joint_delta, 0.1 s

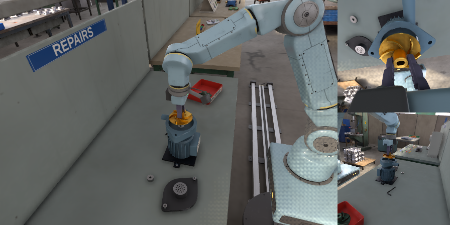R joints 13 23 31 96 -33 76 -1, 539 82 207, 0 1 -100, 0 -100 -1, 25. Torso joints 413. Camera 388 629 648, 26 -75 -61, -96 -29 -6

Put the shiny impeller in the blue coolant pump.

R500502499505501492504486
